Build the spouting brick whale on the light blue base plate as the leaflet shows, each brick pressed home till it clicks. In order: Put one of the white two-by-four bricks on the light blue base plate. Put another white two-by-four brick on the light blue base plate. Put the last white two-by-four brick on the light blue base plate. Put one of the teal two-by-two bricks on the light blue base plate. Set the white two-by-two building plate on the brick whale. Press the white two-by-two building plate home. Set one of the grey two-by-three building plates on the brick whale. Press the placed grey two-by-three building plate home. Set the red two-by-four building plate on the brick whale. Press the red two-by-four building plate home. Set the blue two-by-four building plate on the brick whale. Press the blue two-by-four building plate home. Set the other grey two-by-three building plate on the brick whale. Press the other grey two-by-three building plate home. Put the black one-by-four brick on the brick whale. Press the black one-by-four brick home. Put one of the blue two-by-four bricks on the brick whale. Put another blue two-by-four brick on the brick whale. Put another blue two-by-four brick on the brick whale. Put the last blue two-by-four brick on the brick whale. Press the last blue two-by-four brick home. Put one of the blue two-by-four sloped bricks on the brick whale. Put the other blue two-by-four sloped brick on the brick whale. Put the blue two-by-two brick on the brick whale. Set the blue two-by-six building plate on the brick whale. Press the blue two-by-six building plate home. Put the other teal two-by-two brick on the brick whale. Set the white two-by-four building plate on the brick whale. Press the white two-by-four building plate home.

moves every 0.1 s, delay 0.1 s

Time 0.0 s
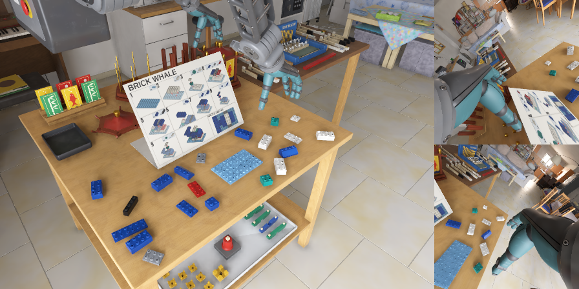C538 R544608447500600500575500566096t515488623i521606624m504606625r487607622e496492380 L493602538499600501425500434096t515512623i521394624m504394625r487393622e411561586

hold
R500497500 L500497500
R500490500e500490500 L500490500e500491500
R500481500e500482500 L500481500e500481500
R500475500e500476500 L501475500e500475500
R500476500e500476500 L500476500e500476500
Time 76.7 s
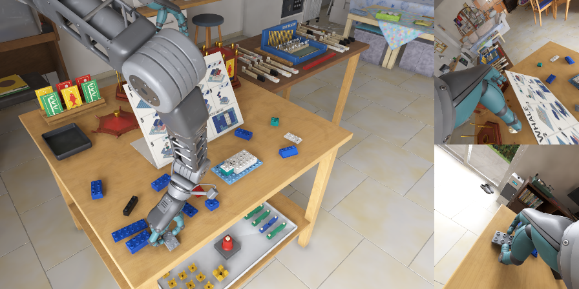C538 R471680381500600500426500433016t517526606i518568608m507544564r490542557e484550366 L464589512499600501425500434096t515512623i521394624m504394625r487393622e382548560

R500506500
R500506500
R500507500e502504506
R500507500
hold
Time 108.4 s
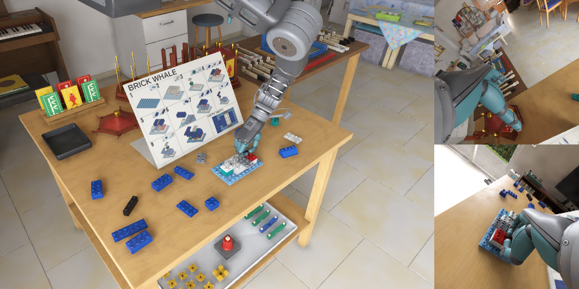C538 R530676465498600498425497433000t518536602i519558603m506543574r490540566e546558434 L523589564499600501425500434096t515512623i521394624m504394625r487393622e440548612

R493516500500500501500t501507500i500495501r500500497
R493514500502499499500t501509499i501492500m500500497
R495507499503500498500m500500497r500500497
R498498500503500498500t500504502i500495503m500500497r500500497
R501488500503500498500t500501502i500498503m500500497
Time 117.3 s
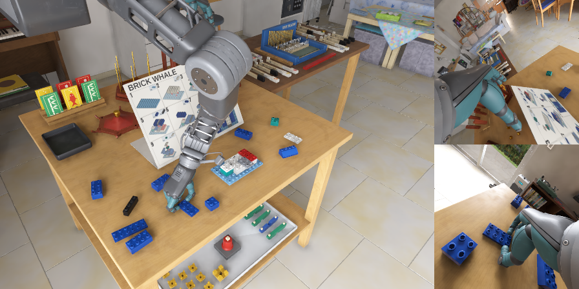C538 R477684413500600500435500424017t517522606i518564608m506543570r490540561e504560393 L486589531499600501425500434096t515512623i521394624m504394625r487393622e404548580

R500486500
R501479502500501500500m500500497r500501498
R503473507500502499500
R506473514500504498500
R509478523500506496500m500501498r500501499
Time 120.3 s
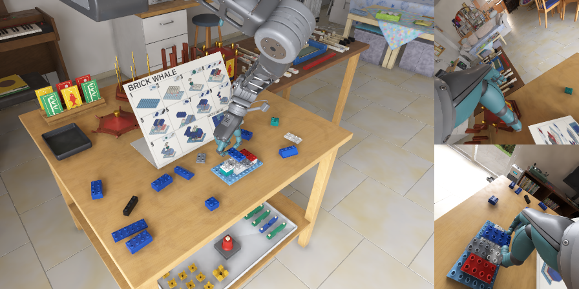C538 R514667458509600500426506433018t517522606i518564608m506544564r490542558e538553420 L516589557499600501425500434096t515512623i521394624m504394625r487393622e434548606

hold
R498509499498501500500
R497517499497501500500
R496517499497501500500
R498510499498501500500
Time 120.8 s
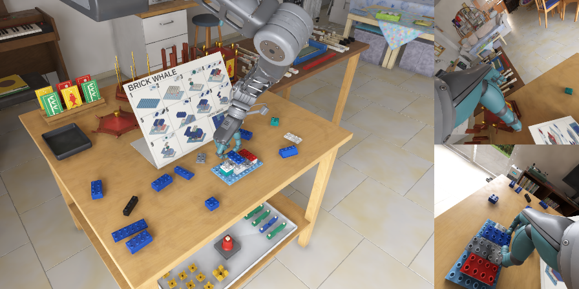C538 R514672458509600497425505434018t517522606i518564608m506544564r490542558e538556422 L516589557499600501425500434096t515512623i521394624m504394625r487393622e434548606

hold
R500501500
hold
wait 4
R500500499
hold
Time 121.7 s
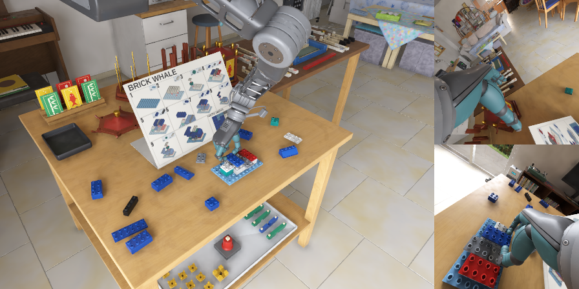C538 R513673458509599496425504434018t517522606i518564608m506544564r490542558e538558424 L516589557499600501425500434096t515512623i521394624m504394625r487393622e434548606

hold
R499500500
hold
hold
R500504501504501497500
R501507501507501495500
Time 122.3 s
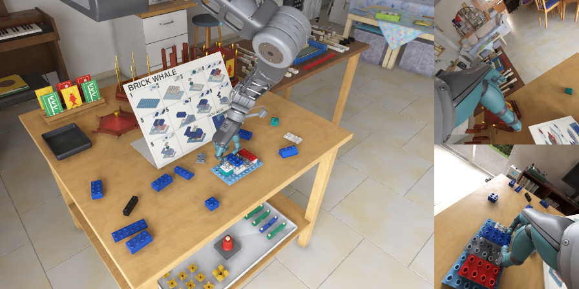C538 R513673458509599496425504434018t517522606i518564608m506544564r490542558e538557424 L516589557499600501425500434096t515512623i521394624m504394625r487393622e434548606

R500507499506501496500
hold
R499501499
hold
R499501499497499504500
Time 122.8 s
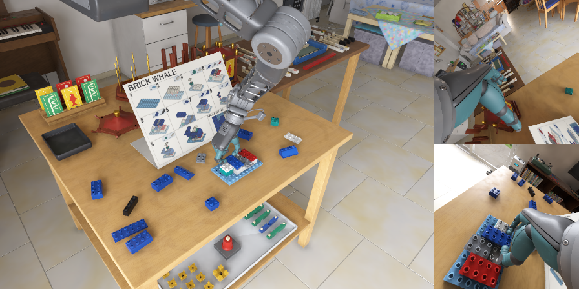C538 R513675458514599502424512436018t517522606i518564608m506544564r490542558e537557421 L516589557499600501425500434096t515512623i521394624m504394625r487393622e434548606

R500501501494499507500
R500501503495500506500
R500501503
R500501499t499502499i501494497
R502501498
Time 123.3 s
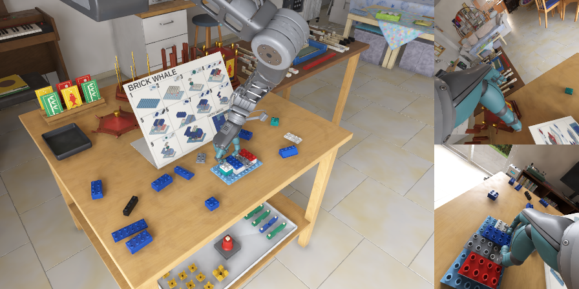C538 R513676458507600497424503435018t517522606i518564608m506544564r490542558e537559425 L516589557499600501425500434096t515512623i521394624m504394625r487393622e434548606

R502500498
hold
R499500501
R498501502
R499501501
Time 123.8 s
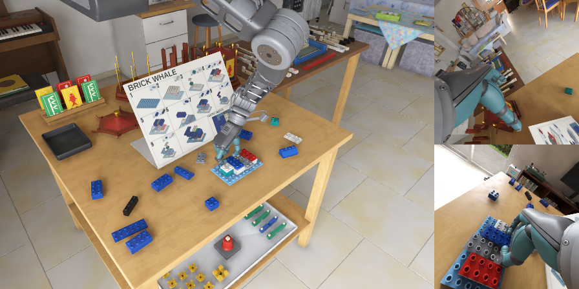C538 R513676458507600497424503435018t516522607i518564608m506544564r490542558e537559424 L516589557499600501425500434096t515512623i521394624m504394625r487393622e434548606

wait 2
Rt499501500i500497499
R501500499t501500500i500499500
Rt500498500i500502500
Rt499495500i500505500
R500500500t497494501i499511500m500499503r500499502
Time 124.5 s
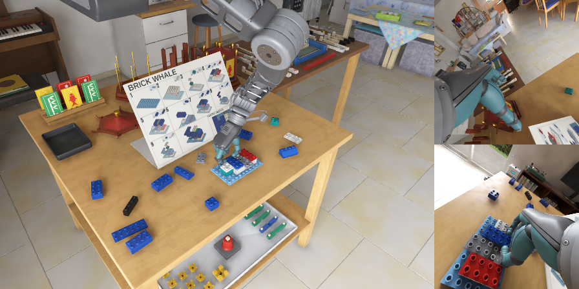C538 R513676458507600497424503435018t517521607i518565608m506544564r490542558e537559424 L516589557499600501425500434096t515512623i521394624m504394625r487393622e434548606

R499499501t500498500i499509500m500499506r500499505
R499497500t501502499m500499507r500499506
R500495500i499501500m500500506r500499505
R501492500m500500504r500499503
R500491501r500500502
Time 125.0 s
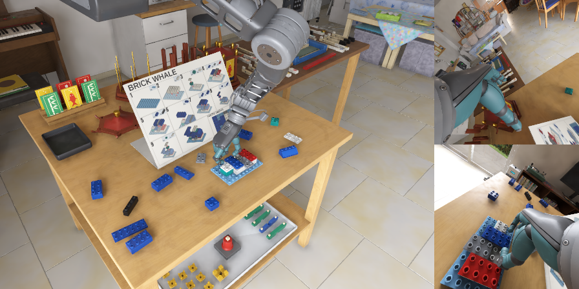C538 R513675458507600497424503435025t516519606i517575608m506543571r490541564e537558424 L516589557499600501425500434096t515512623i521394624m504394625r487393622e434548606

R500494500
R500498500m500500501r500500501
hold
hold
R502500498500500501500t501511500i501488500
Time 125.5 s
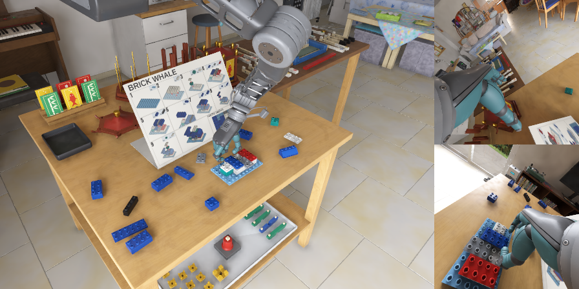C538 R513673458507600497424503435025t516519606i516575608m506543574r490540566e538557423 L516589557499600501425500434096t515512623i521394624m504394625r487393622e434548606

R504500496501499502500
R506500495501499502500t501509500i501489500
R506500495501499502500t501506500
R506500496501499503500
R506500495501499503500t500497499i501494497m500500499r500500499
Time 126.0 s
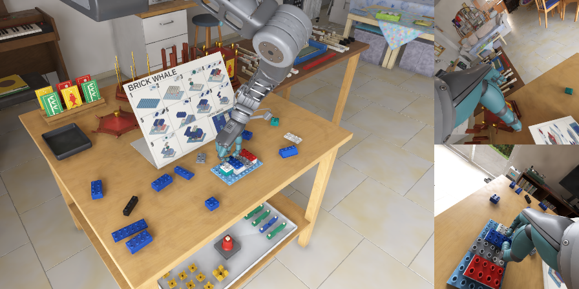C538 R515673456504600498425502434006t518532606i518562608m506543574r490540566e538556422 L516589557499600501425500434096t515512623i521394624m504394625r487393622e434548606

R506500495501499502500t500497500i500499500m500501500r500500501
R505500495501499502500t500501499i501497499r500501500
R503503497501500502500t501510496i502492496m500500498r500501498
R501505499t500502500i500499500m500500501r500500499
R500509500499500501500t500500502i499504502m500500501r500499501
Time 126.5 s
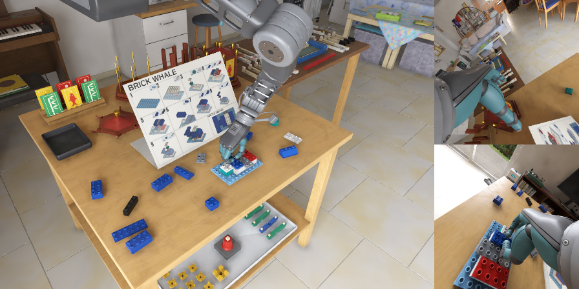C538 R517673454500600500425500433000t518535604i520554605m506544573r490541565e537555420 L516589557499600501425500434096t515512623i521394624m504394625r487393622e434548606

R499512500499500502500
R500515498r500500501
R499518497i499504502
R499517496t499497503i498505504
R498517496499499501500t500497504
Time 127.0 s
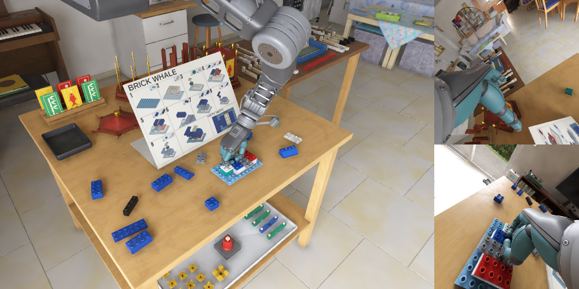C538 R518676454498600499425498433000t518536603i519559603m506544574r490540566e537558423 L516589557499600501425500434096t515512623i521394624m504394625r487393622e434548606

R496516498498499503500t500501503i499501504m500500499r500500499
R494516500498500503500t501505501i500497502m500500497r500500497
R494516500500500501500t501509499i501492500
R494514499503500499500t501510499i501491500m500500497r500500497
R496507499m500500497r500500497
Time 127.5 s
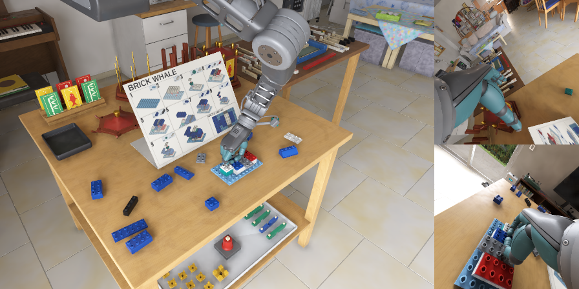C538 R518676455496600496426494433000t519539600i519558601m506544572r490540563e537559425 L517589557500600500425500434096t515512623i521394624m504394625r487393622e434549606

R498498497503500498500t499504502i500495502m500500497r500500497
R500490498502500497500t499501501i500497502m500500497r500500497
R500483498502500497500t499499501i500499502m500500497r500501497
R502485500t499491504i499507504m500500503r500500506
Rt499492503r500499506
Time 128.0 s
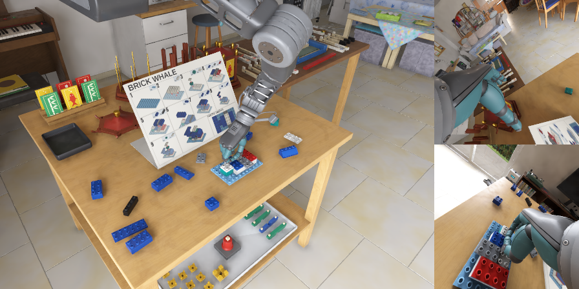C538 R517672454500600499425500433000t519541603i519554605m507544567r490541559e537556420 L516589557499600501425500434096t515512623i521394624m504394625r487393622e434549606

R500499501501500500500r500500506
R499500500m500500504
hold
R500500500t500497501i500502500 L500500500
R496496504500502500500t499486502i498514500
